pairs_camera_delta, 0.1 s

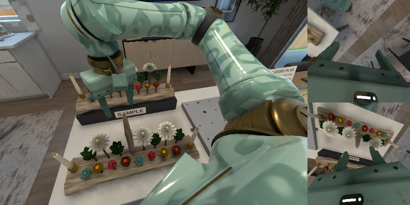R -99 10 343, 0 71 70, -73 47 -49, 63. L -500 329 86, 0 72 70, -73 48 -49, 110. Base. Head -43 44. Camera 605, 0 -72 -70

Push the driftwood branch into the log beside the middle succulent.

R: position x=+10 y=+19 z=-42 rotation rx=-0.1 ry=+0.1 rz=-0.2 grip=+6 | L: position x=+0 y=+0 z=+0 | base forward=+0 left=+0 turn_left=+0.0 | head pan=+0.1 tilt=+0.0
